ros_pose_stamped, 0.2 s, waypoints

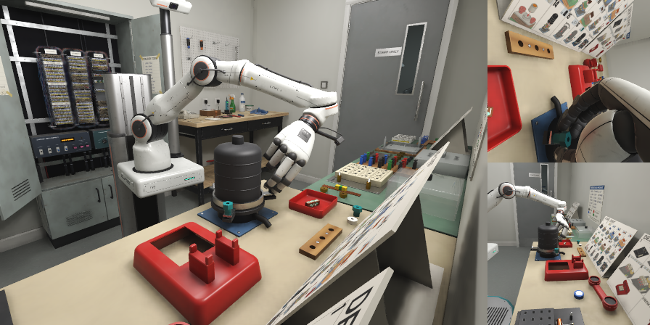R 635 154 88, -46 -36 -82, 62 -79 0, 26, tips 21 44 176, 34 91 177, 9 91 177, -14 59 82, -31 59 74. Base. Camera 1123 -361 361, -74 61 -29, 63 77 1
pose: {position: {x: 0.6352, y: 0.1540, z: 0.0884}, orientation: {x: 0.900, y: 0.312, z: -0.288, w: 0.098}}
gripper: {position: 0.0258}
thumb: {thumb_x: 0.0208, thumb_y: 0.0438, thumb_z: 0.1757}
index: {index_x: 0.0340, index_y: 0.0911, index_z: 0.1775}
middle: {middle_x: 0.0091, middle_y: 0.0906, middle_z: 0.1774}
ring: {ring_x: -0.0139, ring_y: 0.0588, ring_z: 0.0817}
little: {little_x: -0.0314, little_y: 0.0593, little_z: 0.0741}
base: {forward: 0.0000, left: 0.0000, turn_left: 0.000}

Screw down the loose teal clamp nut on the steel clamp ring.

pose: {position: {x: 0.6352, y: 0.1535, z: 0.0889}, orientation: {x: 0.893, y: 0.332, z: -0.286, w: 0.104}}
thumb: {thumb_x: 0.0210, thumb_y: 0.0435, thumb_z: 0.1758}
index: {index_x: 0.0340, index_y: 0.0904, index_z: 0.1775}
middle: {middle_x: 0.0091, middle_y: 0.0907, middle_z: 0.1772}
ring: {ring_x: -0.0140, ring_y: 0.0588, ring_z: 0.0816}
little: {little_x: -0.0310, little_y: 0.0593, little_z: 0.0743}
